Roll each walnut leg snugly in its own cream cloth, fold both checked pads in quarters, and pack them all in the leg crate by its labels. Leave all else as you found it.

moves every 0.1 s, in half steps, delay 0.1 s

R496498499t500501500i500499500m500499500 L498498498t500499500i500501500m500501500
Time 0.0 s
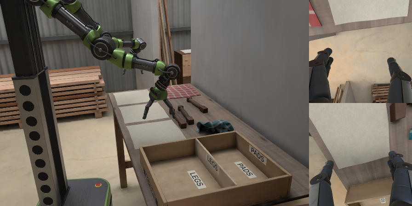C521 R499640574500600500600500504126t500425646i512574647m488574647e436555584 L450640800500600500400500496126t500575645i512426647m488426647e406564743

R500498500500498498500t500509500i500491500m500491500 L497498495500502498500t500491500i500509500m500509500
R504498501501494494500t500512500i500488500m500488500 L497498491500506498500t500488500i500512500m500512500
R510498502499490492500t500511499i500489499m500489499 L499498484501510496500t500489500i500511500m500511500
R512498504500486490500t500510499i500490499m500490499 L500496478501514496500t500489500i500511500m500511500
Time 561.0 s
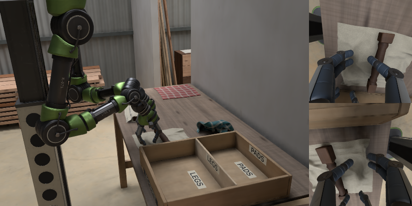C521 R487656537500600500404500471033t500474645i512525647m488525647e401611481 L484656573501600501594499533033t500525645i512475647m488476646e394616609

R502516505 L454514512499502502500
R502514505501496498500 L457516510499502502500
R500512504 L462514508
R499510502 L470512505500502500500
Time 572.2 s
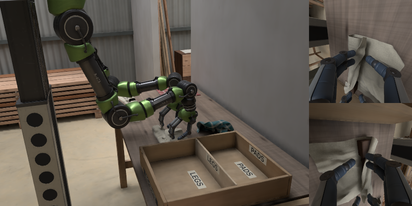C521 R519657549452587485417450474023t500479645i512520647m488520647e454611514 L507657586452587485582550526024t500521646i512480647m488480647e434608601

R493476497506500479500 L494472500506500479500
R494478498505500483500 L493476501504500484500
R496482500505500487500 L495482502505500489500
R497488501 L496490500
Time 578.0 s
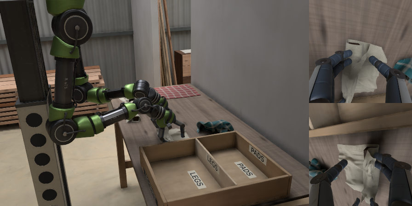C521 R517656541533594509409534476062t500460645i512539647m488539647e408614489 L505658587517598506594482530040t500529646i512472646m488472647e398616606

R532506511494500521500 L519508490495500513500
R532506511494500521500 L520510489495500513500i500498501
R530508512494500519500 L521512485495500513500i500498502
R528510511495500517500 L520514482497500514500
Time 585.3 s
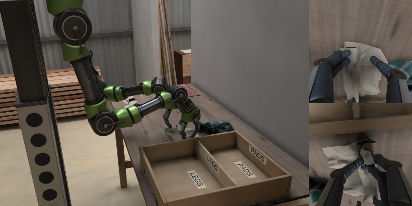C521 R535658546495600499404495474000t500497646i512521646m488507648e442615507 L520659590504600502595496531046t500532646i512469646m488469646e417614602

R520502504494500519500
R520504504494500519500 Lm500500501
R521506502494500519500
R520508504494502521500 Li500500501
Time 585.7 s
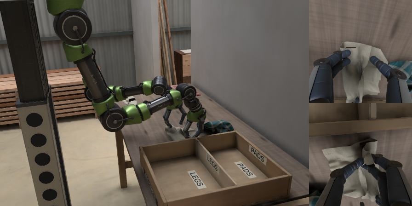C521 R538659546483599496405483474000t500497646i512521646m488507648e451612510 L520659590504600502595496531046t500532646i512469646m488469646e417614602

R519510506494502521500
R517514507494502521500
R517516507494500519500
R515518506495500517500
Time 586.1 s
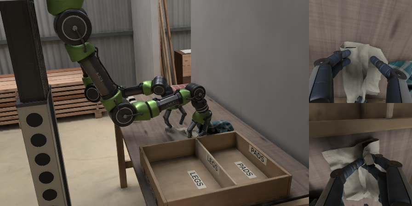C521 R541661547471595492408470476000t500497646i512521646m488507648e460609514 L520659590504600502595496531046t500532646i512469647m488469647e417614602

R511518505496500516500
R507516503497502514500
R506512502498502510500
hold
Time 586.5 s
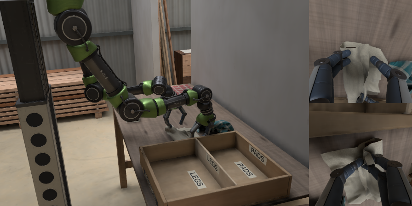C521 R543664548462592490411461477000t500498646i512521645m488507648e468605517 L520659590504600502595496531046t500532646i512469647m488469647e417614602

R502504501499500502500m500490496
hold
hold
hold
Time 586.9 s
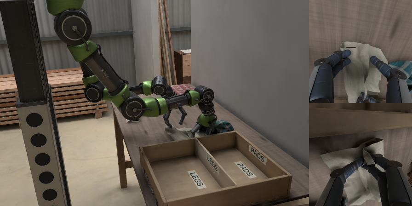C521 R544664548461591490411459477000t500498646i512520645m488507648e470604517 L520659590504600502595496531046t500532646i512469647m488469647e417614602

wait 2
R498500499501500498500t500505497m500492497
R498500499502500494500t500495499m500501498
R498500499502500490500t500484500i500501501m500510499
R498500499503498486500t500481500m500514499 Li500499500m500500499
R500500500506498481500
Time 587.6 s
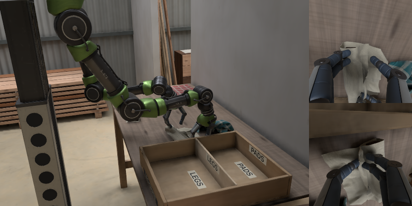C521 R544664548464593490410463477011t500488645i512521646m488512647e469604517 L520659590504600502595496531046t500532646i512469647m488469647e417614602

R502500501507498477500t500493500i500500501
R508498501507498473500 Lm500500501
R514498502508500469500 Li500500501m500500501
R521498502509500467500
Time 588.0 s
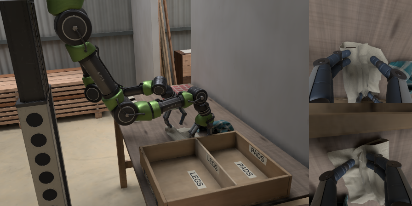C521 R545665548477597494406476475026t500478645i512521647m488521647e462608515 L520659590504600502595496531046t500532646i512469646m488469646e417614602

R523498503508500469500
R525496502508500469500
R526496500508500471500
R524496499507500473500
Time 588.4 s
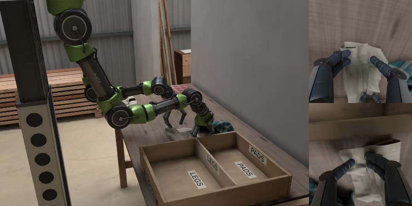C521 R550664548495600499404495474026t500478645i512521647m488521647e456610512 L520659590504600502595496531046t500532646i512469646m488469646e417614602

R523492501508500475500 Lm500499501
R521490502506500479500
R520488504505500483500
R516482502503500486500
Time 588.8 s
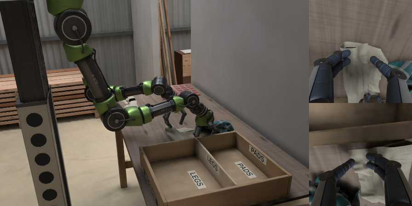C521 R554663548509600503404509474026t500478645i512521647m488521647e452612510 L520659590504600502595496531046t500532646i512469647m488469647e417614602

R512478503
R508476501 Lm500499500
R504476502
R502478501
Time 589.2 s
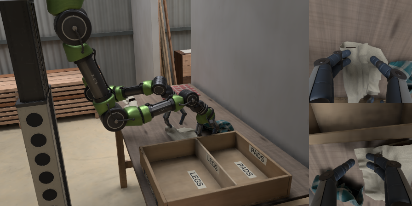C521 R557660549513599504404514474026t500478645i512521647m488521647e452612510 L520659590504600502595496531046t500532646i512469647m488469647e417614602

R500482500
R500488500
hold
hold
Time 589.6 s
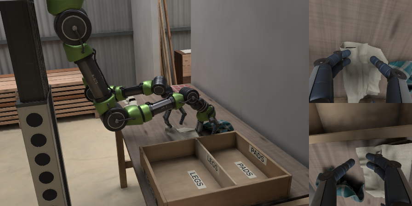C521 R557657549513599504404514474026t500478645i512521647m488521647e453612510 L520659590504600502595496531046t500532646i512469647m488469646e417614602

hold
R496498500t500496500i500504500m500504500 L497504501t500504500i500496501m500494501
R491496501499500502500t500487500i500513500m500512500 L496502500t500508500i500490501m500489501
R485494500498500504500t500483500i500517500m500517500 L494500500500500500500i500489501m500488500
R478492500498500506500 L492498499499500502500i500489500m500489500
